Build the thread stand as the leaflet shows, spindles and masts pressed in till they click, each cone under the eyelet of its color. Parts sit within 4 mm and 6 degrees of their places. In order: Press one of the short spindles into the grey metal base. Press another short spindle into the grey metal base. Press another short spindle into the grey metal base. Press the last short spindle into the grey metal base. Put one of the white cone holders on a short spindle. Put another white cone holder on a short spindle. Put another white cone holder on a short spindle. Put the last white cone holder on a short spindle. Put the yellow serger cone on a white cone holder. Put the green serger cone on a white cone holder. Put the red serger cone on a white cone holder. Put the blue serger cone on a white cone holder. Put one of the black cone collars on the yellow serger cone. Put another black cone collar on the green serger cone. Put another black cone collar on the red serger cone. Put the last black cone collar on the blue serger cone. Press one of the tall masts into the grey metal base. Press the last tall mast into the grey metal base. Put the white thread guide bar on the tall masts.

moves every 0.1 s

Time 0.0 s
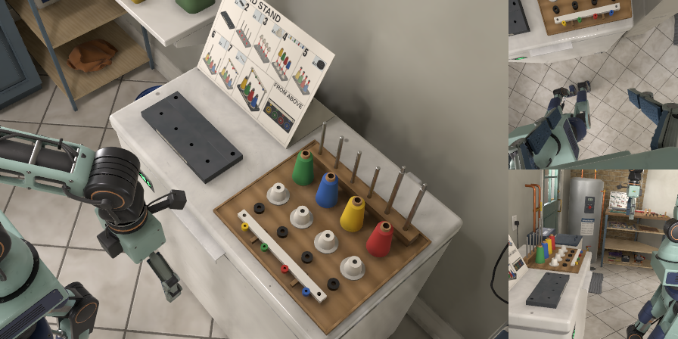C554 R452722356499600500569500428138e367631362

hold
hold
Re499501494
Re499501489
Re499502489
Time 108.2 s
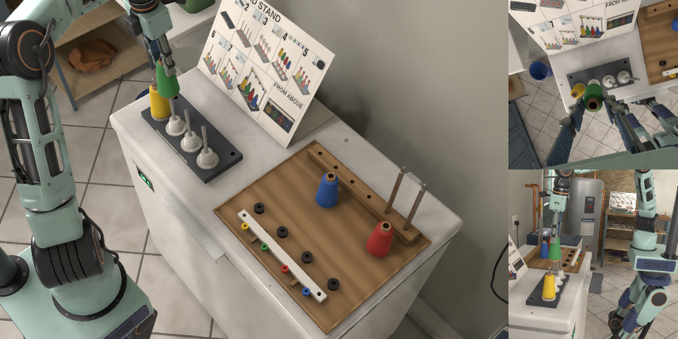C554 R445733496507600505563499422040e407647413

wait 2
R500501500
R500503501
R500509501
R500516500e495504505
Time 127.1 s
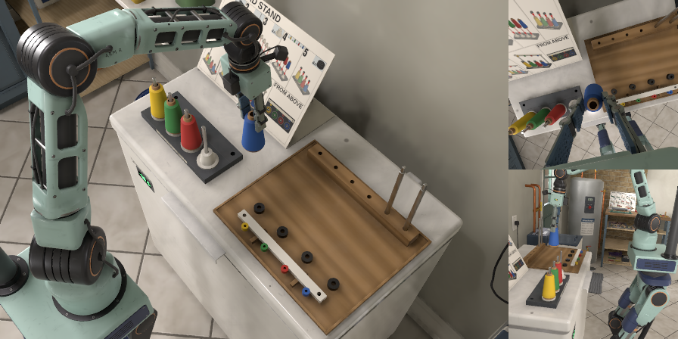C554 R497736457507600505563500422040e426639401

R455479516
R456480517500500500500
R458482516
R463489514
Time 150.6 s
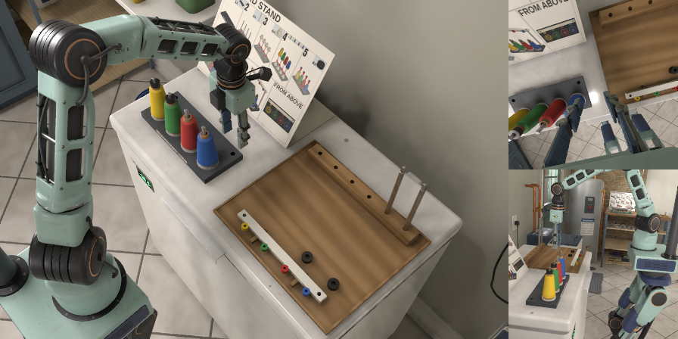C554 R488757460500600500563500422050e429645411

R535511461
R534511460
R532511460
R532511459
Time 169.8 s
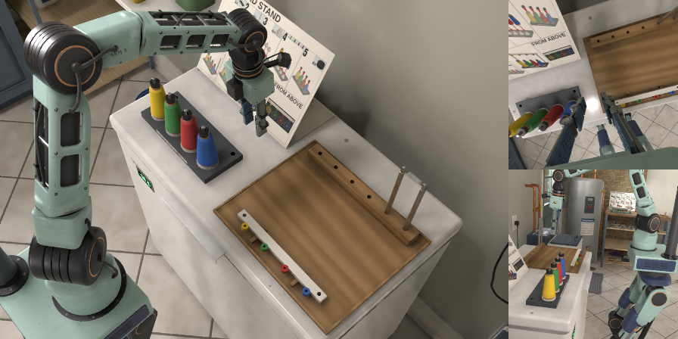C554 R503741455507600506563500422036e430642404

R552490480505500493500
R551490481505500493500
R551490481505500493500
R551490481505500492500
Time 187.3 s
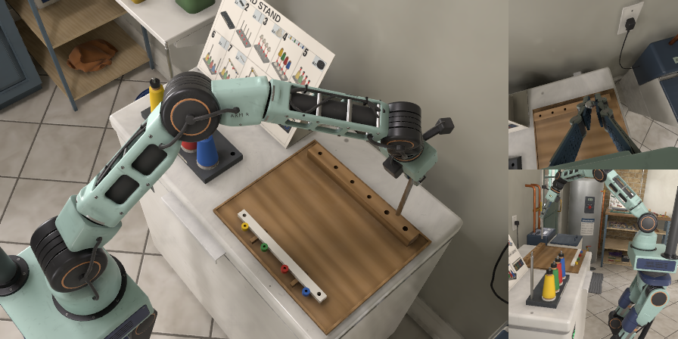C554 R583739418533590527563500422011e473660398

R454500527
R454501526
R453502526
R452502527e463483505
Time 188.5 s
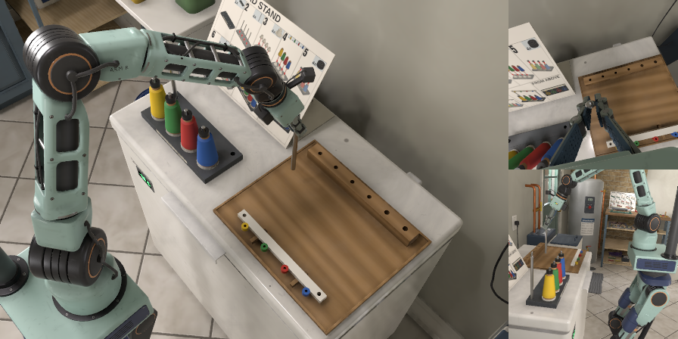C554 R521741453533591526563500422010e429639399

R453502526e473497500
R453502527
R453502528
R455503526
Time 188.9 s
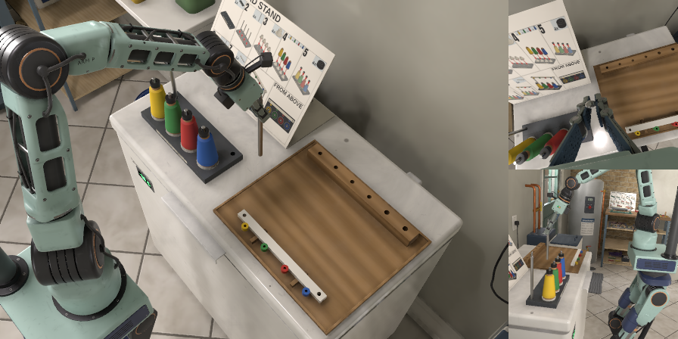C554 R501742465533591526563500422010e417638398

R458507524
R465513520
R478519513
R490520506
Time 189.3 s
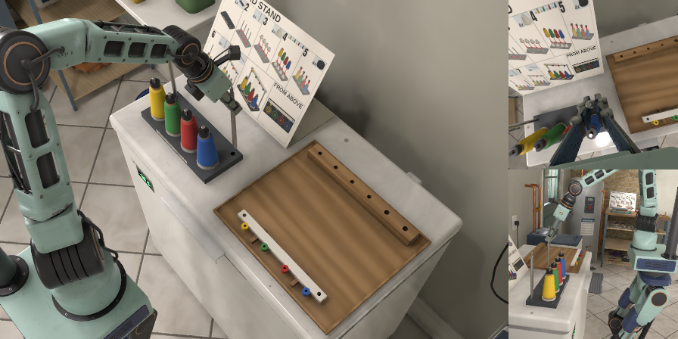C554 R487747473533591526563499422011e410639402

R497514502
R499507500
R500503500
R500501500
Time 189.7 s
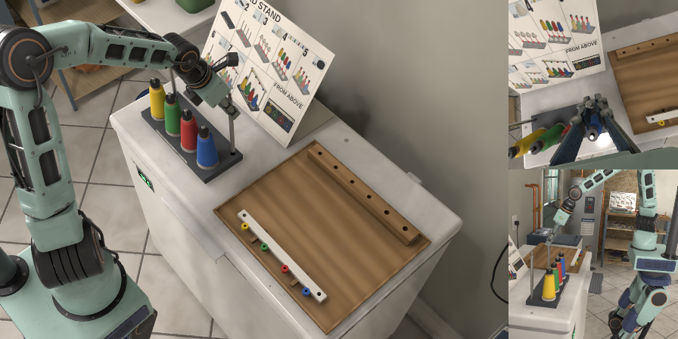C554 R485752474533591526563500422010e410640404

hold
hold
R499500500
R498502500
R499503500
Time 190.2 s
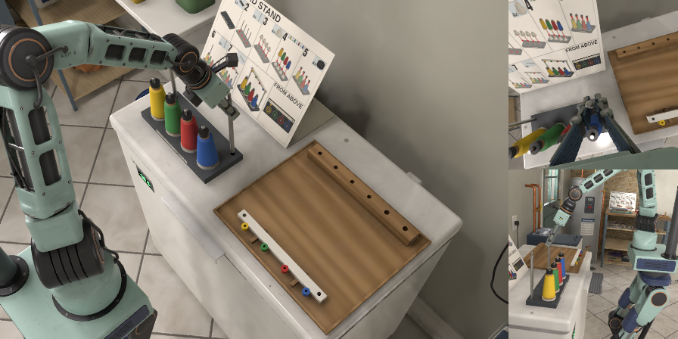C554 R485753474533591526563500422010e410641404

R499504500
R500504500
R500505500
R500505500
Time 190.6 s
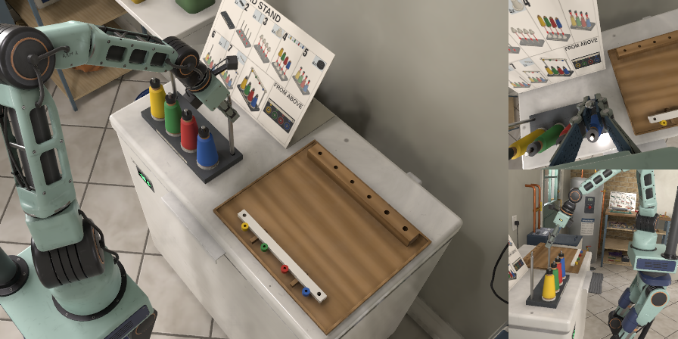C554 R485755474533591526563500422010e411641405

R500505500
R500505500
R500504500
R500502500
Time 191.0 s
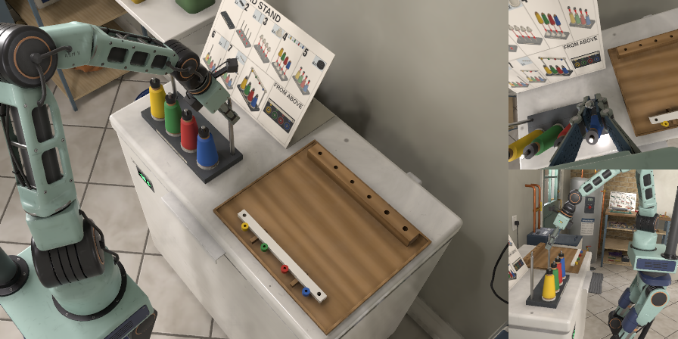C554 R485757474533591526563500422010e411642406

hold
hold
R500502500
R500505500
R500508500
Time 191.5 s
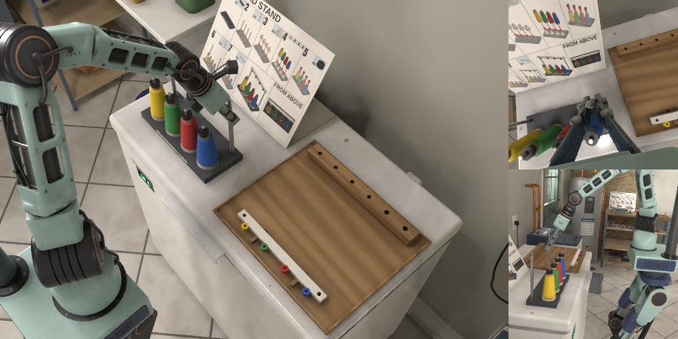C554 R485758474533591526563500422010e411642407

R500509500
R499509499
R499512499
hold
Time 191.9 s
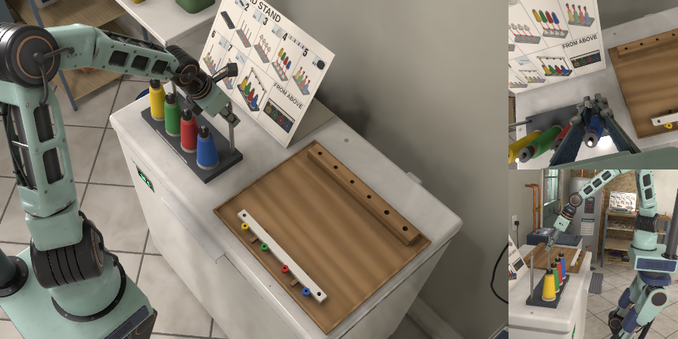C554 R485759474533590527563500422011e412642407

hold
hold
R499505500
R499501500
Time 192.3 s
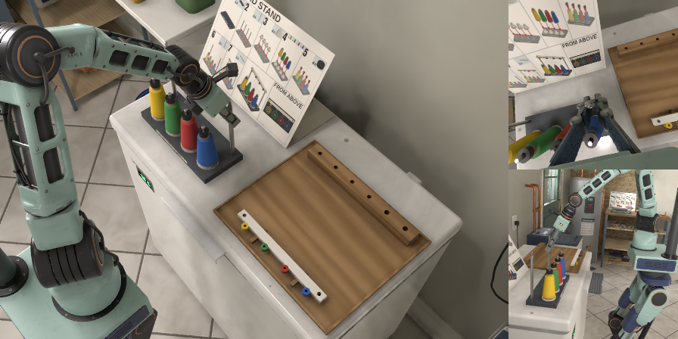C554 R485759474533591527563500422010e412642407

R499498500
R499497500
R499496500
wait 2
R499498500500500500521
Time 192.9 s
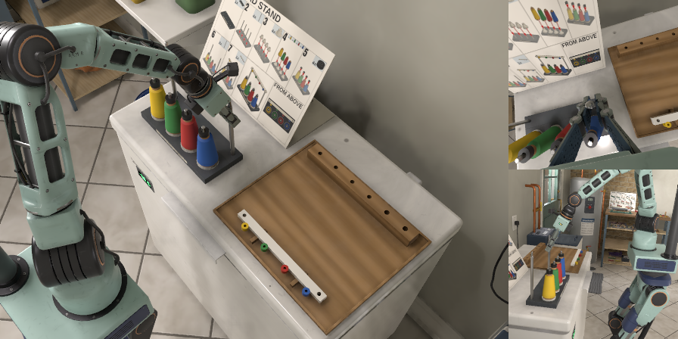C554 R485759474533591526563500422011e412642407

R499499500
hold
R500499500
R500490500
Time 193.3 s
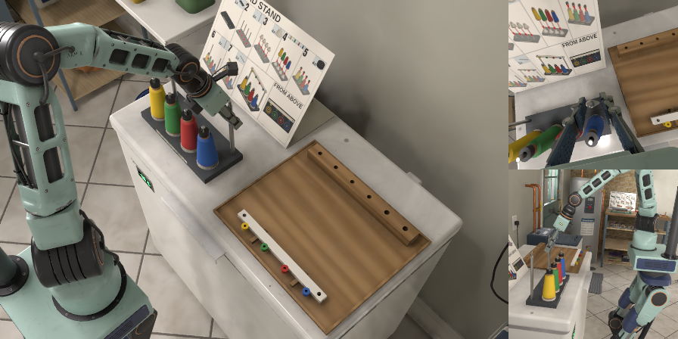C554 R485759474533591526563500422032e412642407

R500478500e492495490
R499463500
R499453499
R502453497
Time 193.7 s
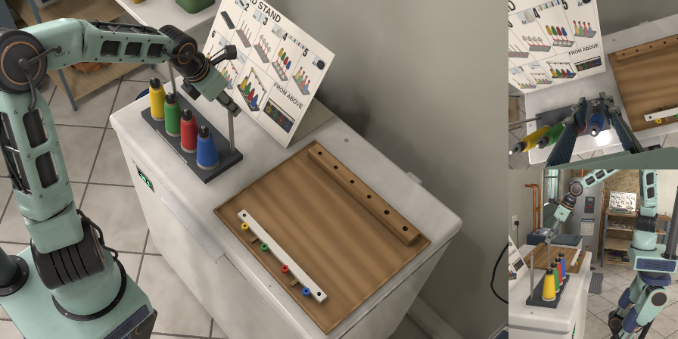C554 R484744474533591526563500422032e409638399

R504460493
R508476483499497500500
R512492472498494500505
R515507465496489500500
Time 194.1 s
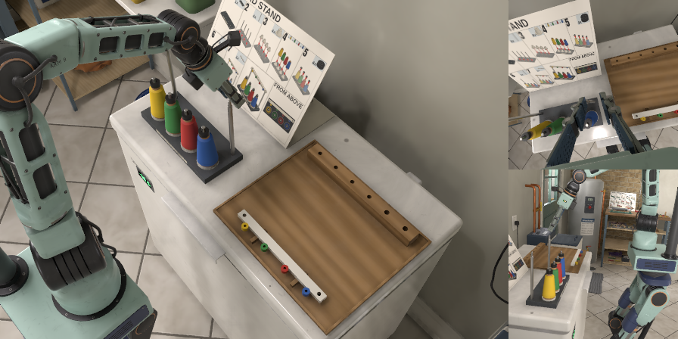C554 R488733467531591527566499425032e412634388

R515516465494484500509
R513518468494482500500
R511517471494482501500
R510514475494482501500
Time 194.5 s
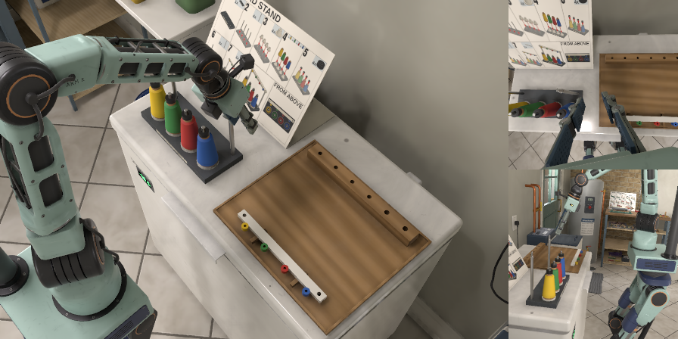C554 R493740453524593526583494445041e419633382

R510514477494482501500
R509513478494482500500
R508512479494482500505
R508512479494482501500
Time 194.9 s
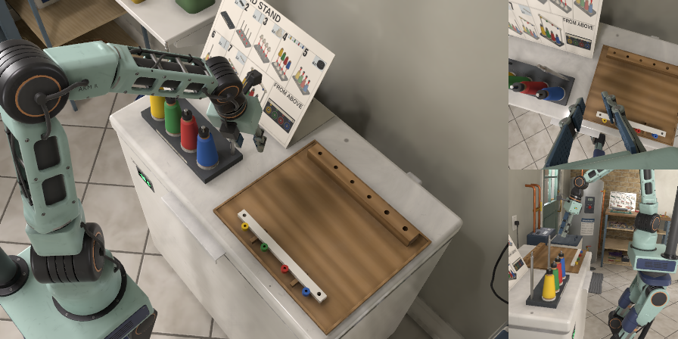C554 R497746443516596524595491470042e423633384

R509512479494482501500
R508511480494482500500e507504512
R507511480494483500500
R508512480494482500500
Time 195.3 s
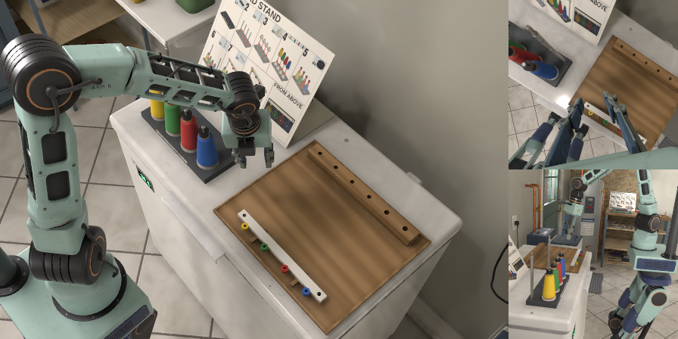C554 R500751434509598519600491498046e427635389

R509512479494483501500
R509512479494483501500
R508512478494482500500
R509513477494482500500
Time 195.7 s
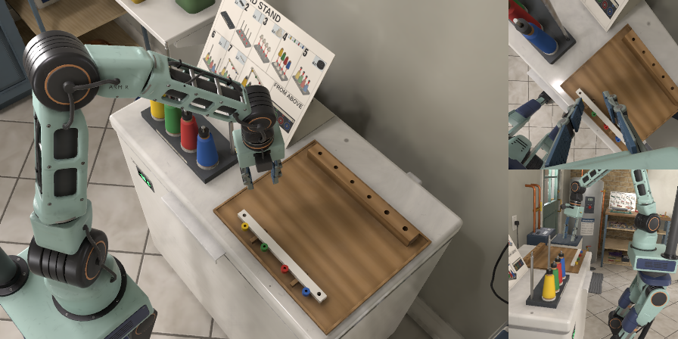C554 R504756425504599512597493525046e433637393

R509514476494483500500
R511515474494483500500
R512517471494483500500
R513523467495484501500
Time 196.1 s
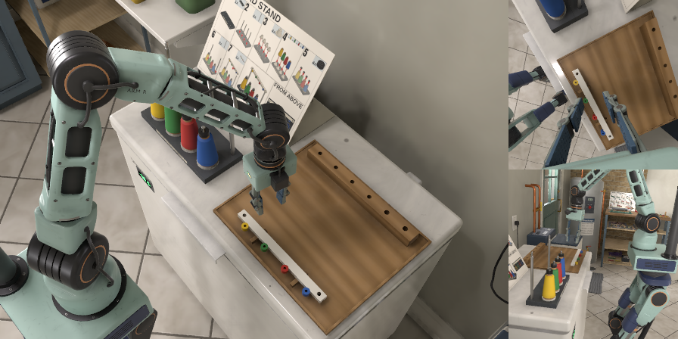C554 R509763413501600504587497550046e439640396

R513530466495486501500e524513511
R513537469497491500500e527516512
R510540477498495499500
R506535485
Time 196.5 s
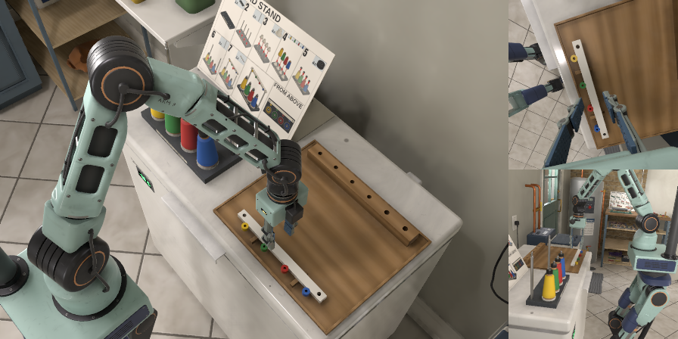C554 R514778400500600500578500563046e452647400

R502526494
R500516499
R500508500
hold
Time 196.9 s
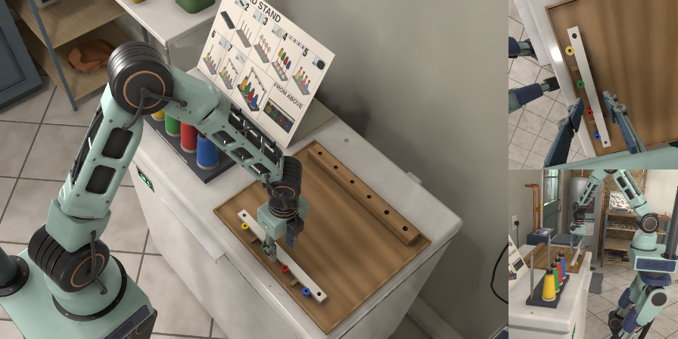C554 R515786399500600499578500563046e457650402

R500501500
hold
hold
hold
R499507500501500501500
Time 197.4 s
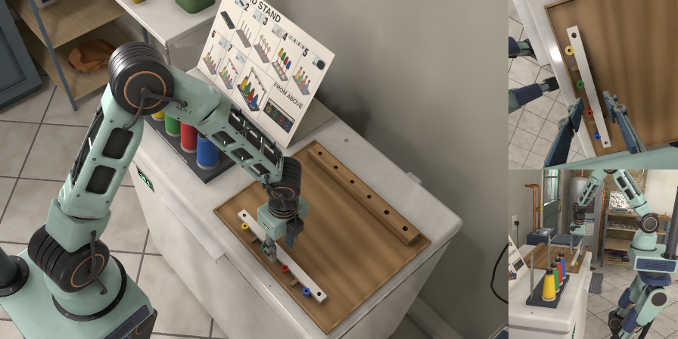C554 R515786399500600500578500563046e457650402

R498513500
R499515500501500501500
R500512500501500500466
R500508500
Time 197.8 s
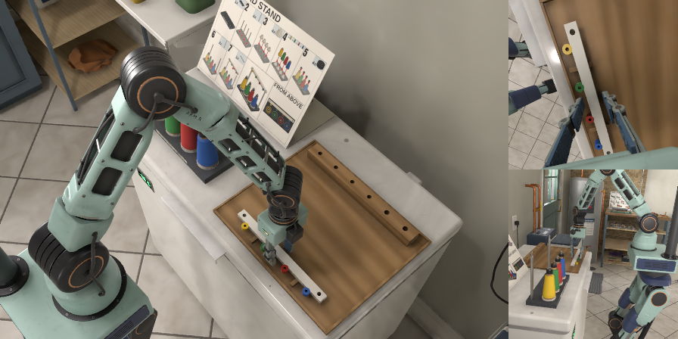C554 R514792398499600501578500563038e461653402

hold
hold
R500500500
hold
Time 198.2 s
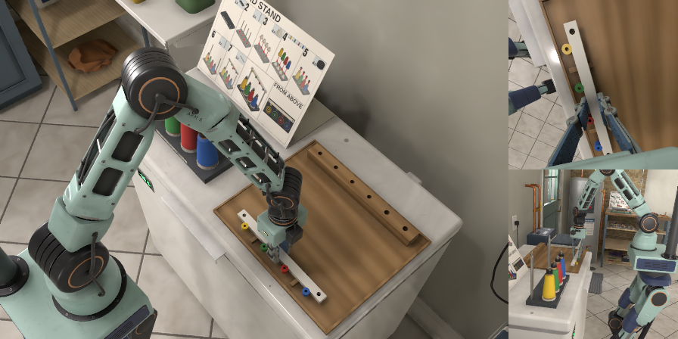C554 R514793399499600501578500563021e462653402

hold
R500490500
R499477501e484489499
R495463503
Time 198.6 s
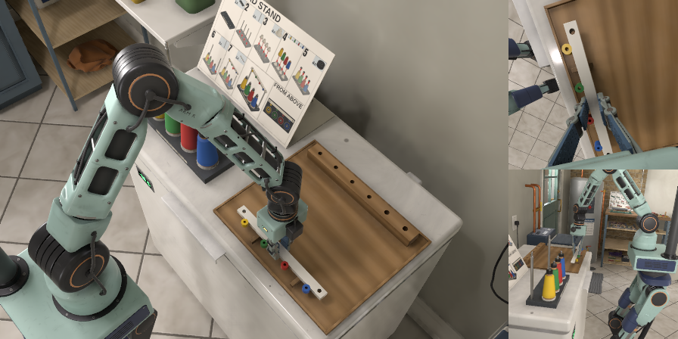C554 R514788399500600501578499563021e458650401

R489455507
R479455513
R471460519
R465467525
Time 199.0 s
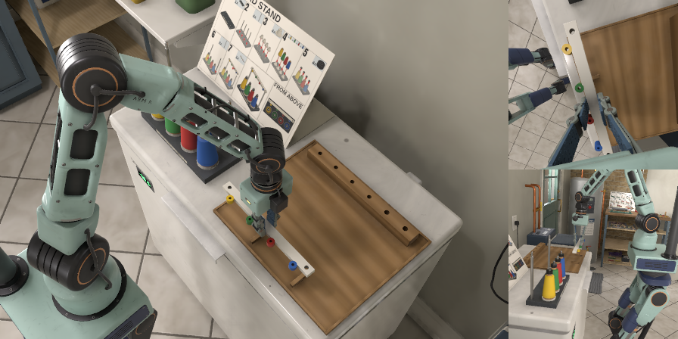C554 R506769404500600501578499563021e442640395

R462473529
R461478532
R462481535
R464482538e481495490
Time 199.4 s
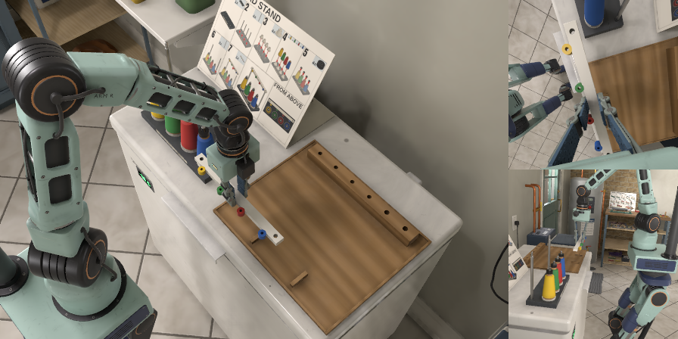C554 R487758420500600500578500563021e428634386

R466481540
R468481542
R472482542500501501500
R475482545
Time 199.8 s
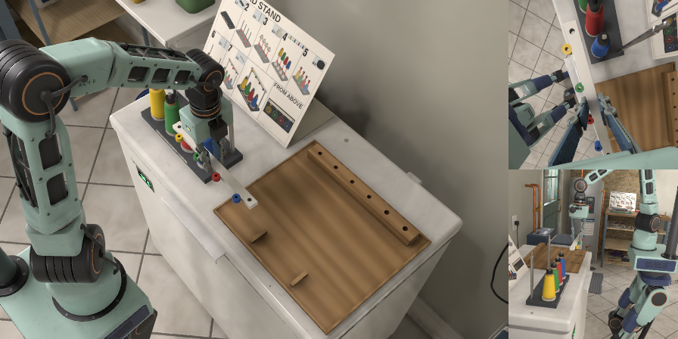C554 R474750438500600500578500562021e423633384

R477483546
R480482548
R483482549
R487482549e493510528
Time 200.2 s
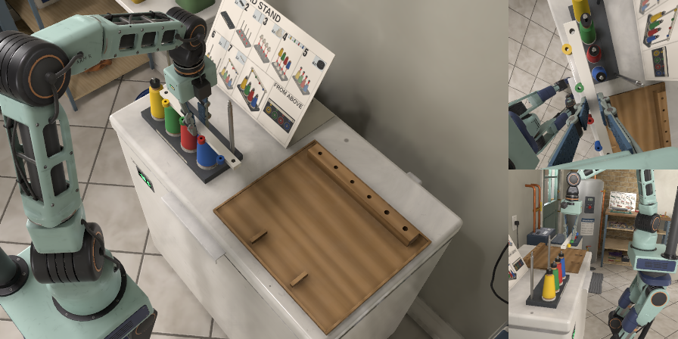C554 R467743456500600500578500562021e420636392

R489482550
R492482551
R496483550
R498483550
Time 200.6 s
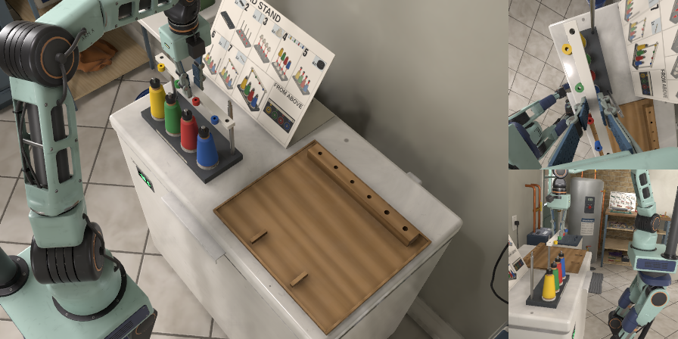C554 R464735479500600499578501562021e419642407

R500484550
R502491543
R503501534501499500500
R502510522
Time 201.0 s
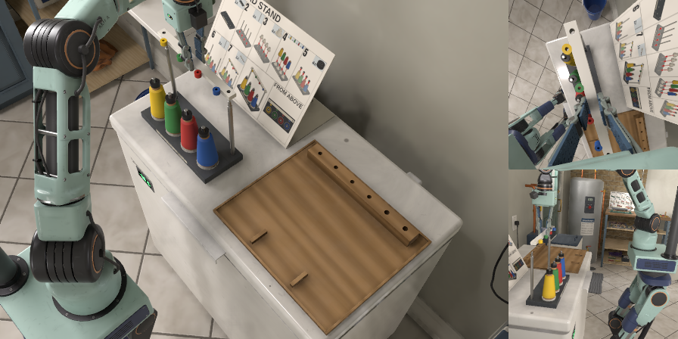C554 R464732499499600499578501563021e422652422

R501516510
R501513503
R501507500
R500503500e496501502
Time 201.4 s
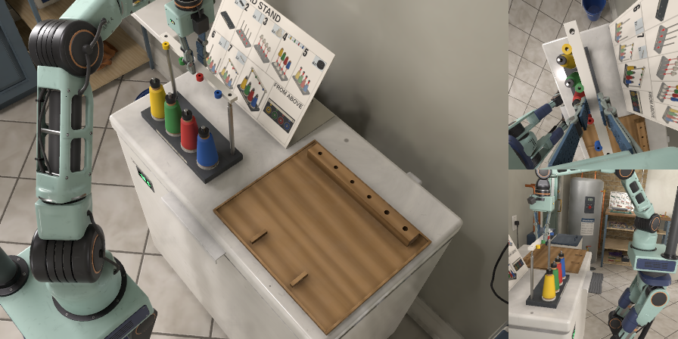C554 R465737500499600500578500563021e423655424

hold
hold
hold
R500500500
R498501500500500499500
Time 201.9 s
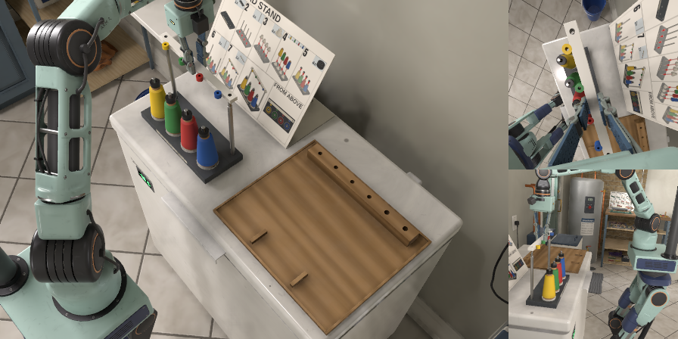C554 R464737500500600500578500563021e422655425

R498502500
R499502500
R500503500
R500504500
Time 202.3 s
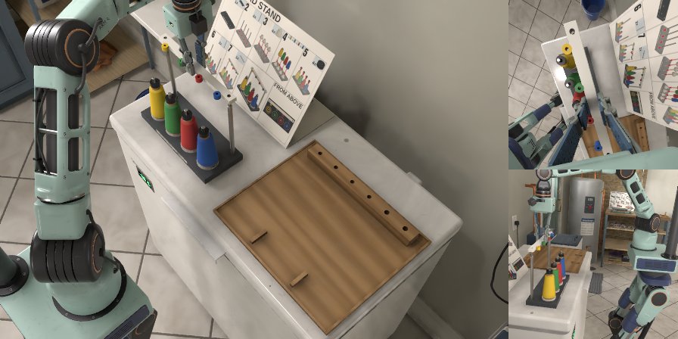C554 R464738500500600500578500563021e421655425

R500505500
R500505500
R500507500
R500509500
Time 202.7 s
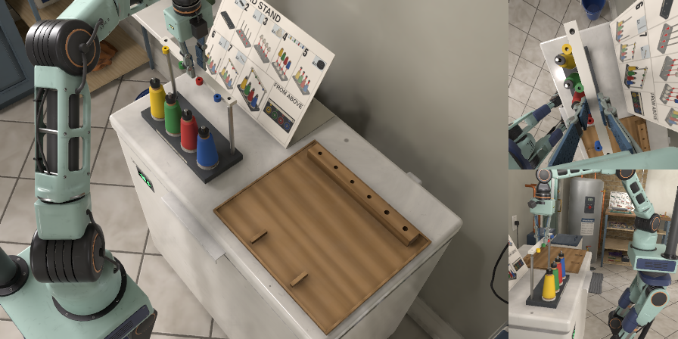C554 R464741500500600500578500563021e421655425

R500509500501500500500
R500508500
hold
hold
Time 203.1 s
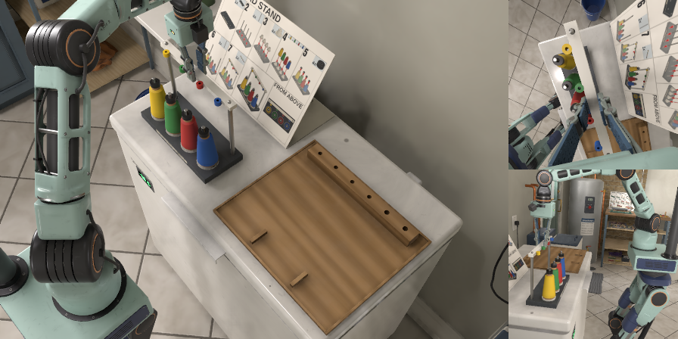C554 R464743500500600501578499563021e421655425

R500501500499500500519
R500500500
hold
R500497500
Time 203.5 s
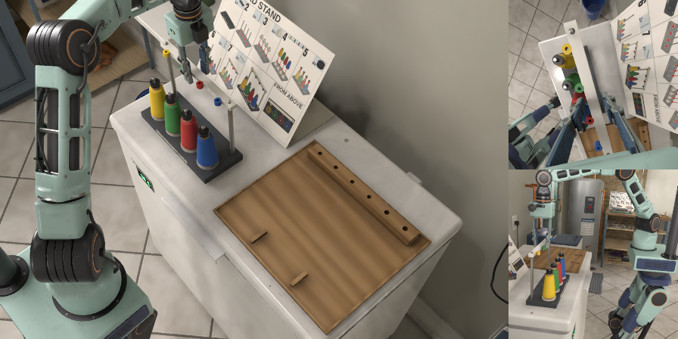C554 R464744500500600500578500563039e421656426

R500490500
R499481499
R498474494
R496472487
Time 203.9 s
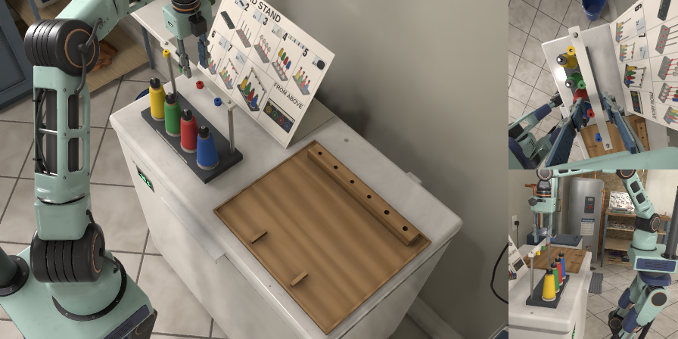C554 R463736499500600500578500563040e421653423

R491477476
R487483467
R486489462
R486493461
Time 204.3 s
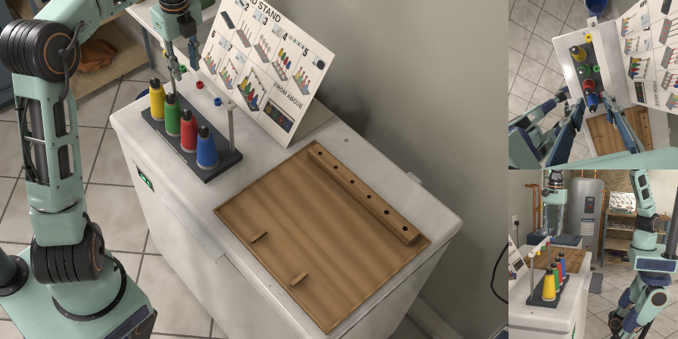C554 R458728486501600501578499563040e417643409

R487496463e492482464
R488497466
R490499474
R494499484
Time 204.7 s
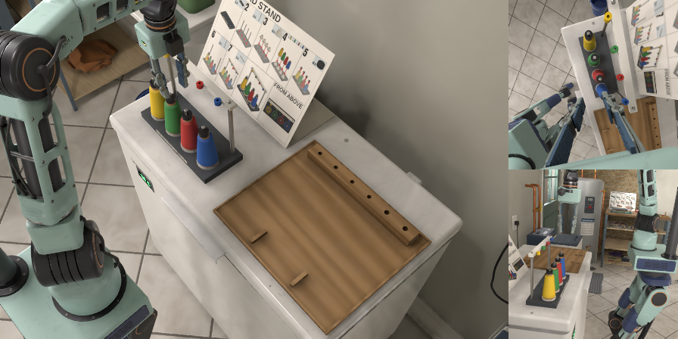C554 R454727473501600501578499563040e416636395

R497500492
hold
hold
hold
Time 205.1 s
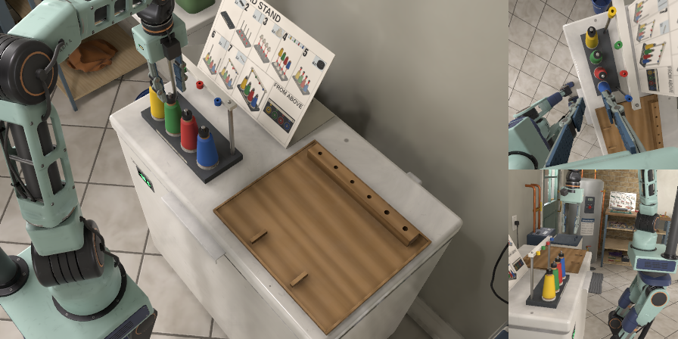C554 R452727470501600500578499563040e416636393

hold
hold
hold
hold
